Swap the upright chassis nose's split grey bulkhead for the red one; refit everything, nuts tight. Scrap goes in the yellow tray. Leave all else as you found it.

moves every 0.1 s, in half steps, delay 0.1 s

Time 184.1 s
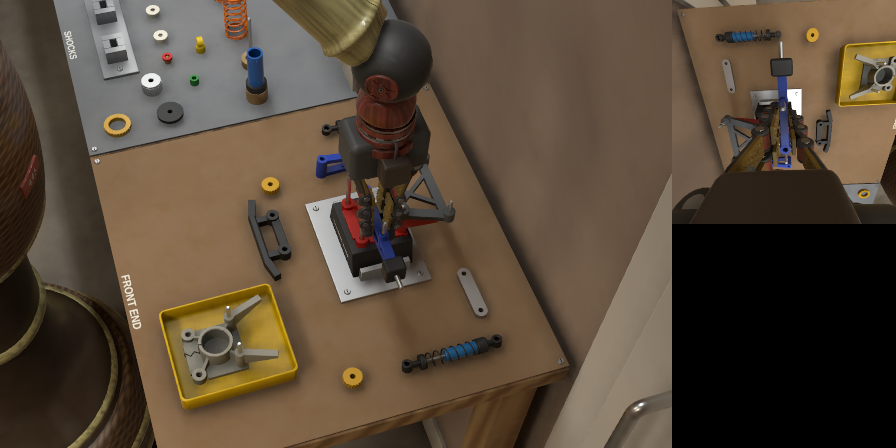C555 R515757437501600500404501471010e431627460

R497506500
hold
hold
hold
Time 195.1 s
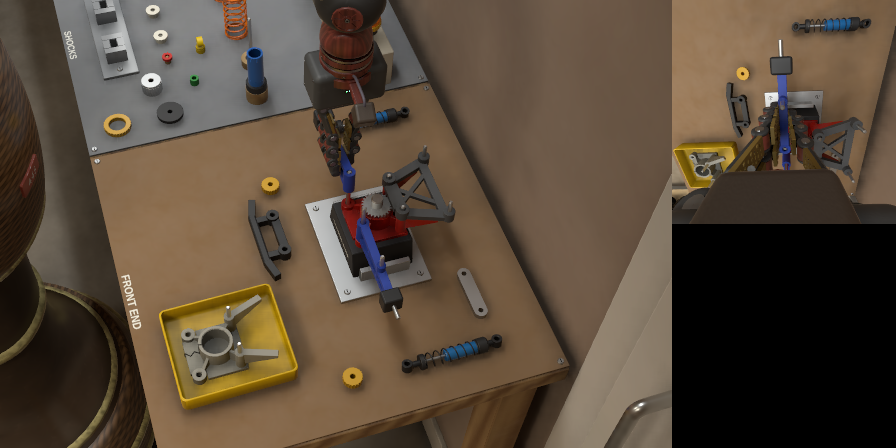C555 R504768471500600500595500530010e430624476

R496526499
R496514499
hold
hold
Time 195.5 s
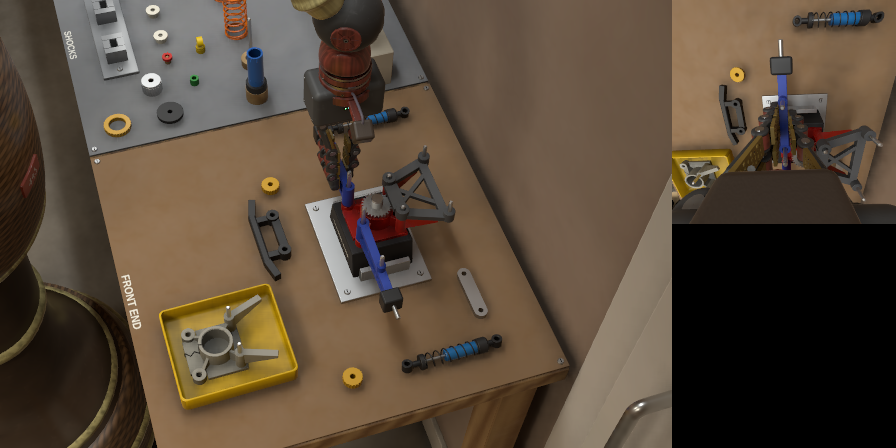C555 R504774471500600500595500530010e432628476

hold
R499498499500500500516
hold
R500496500
hold
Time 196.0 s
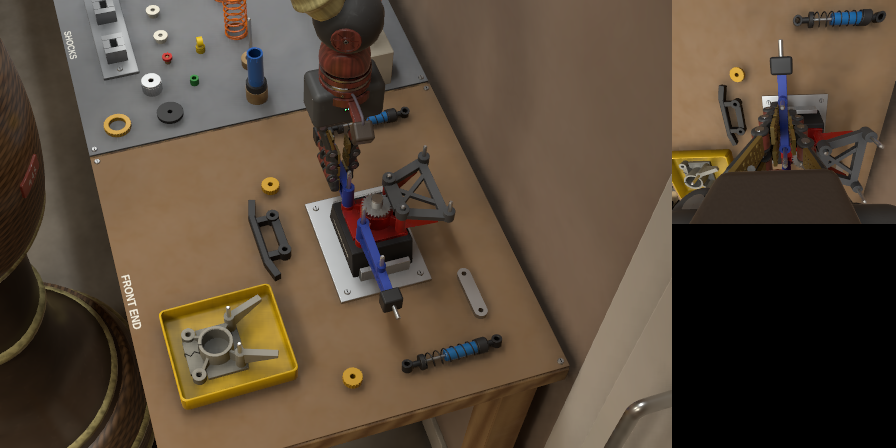C555 R504774471500600500595500530010e433628476

hold
hold
hold
hold
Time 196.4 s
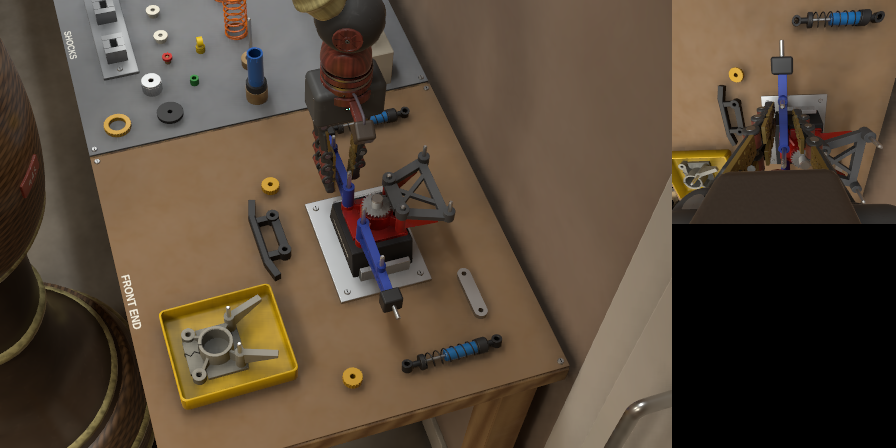C555 R504774471500600500595500530026e433628477

hold
R497476497
R499452499
R499432499
R499428501501502501507
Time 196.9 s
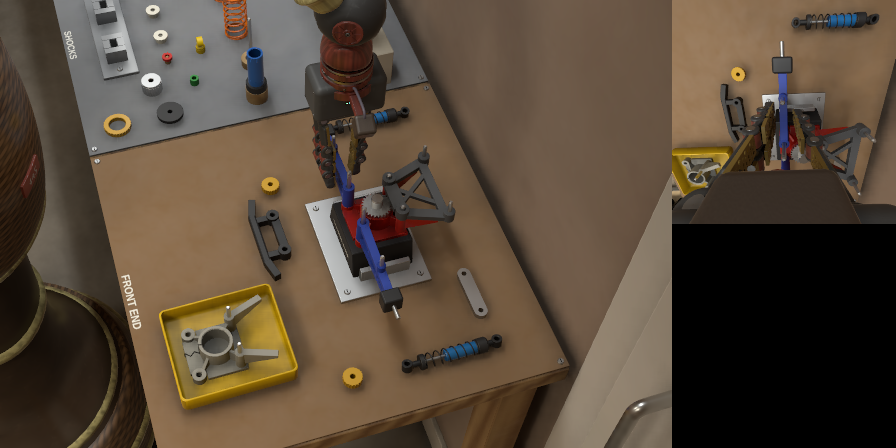C555 R505770471500600500595500530026e431626477

R501440510501508501500
R506458523500516500500
R514480548500536500500
R521494572500556500500
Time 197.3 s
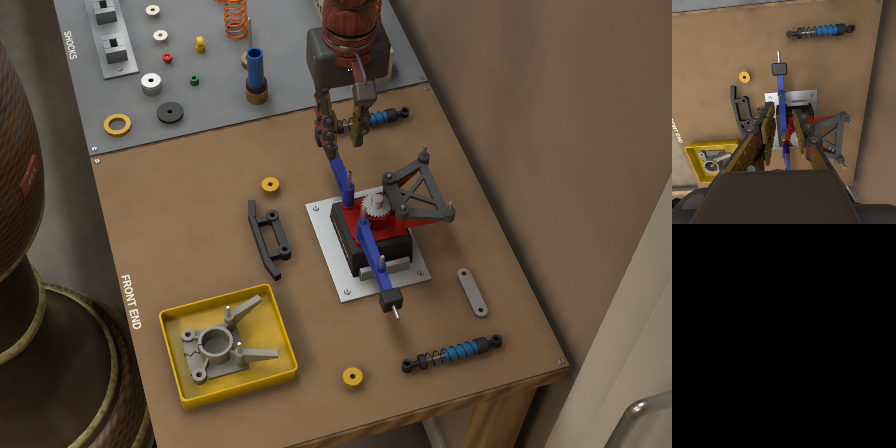C555 R505758473500600500597500524026e426620478

R523508576500566500500
R520516571500570500500
R516522561501574499500
R514524557500574497500
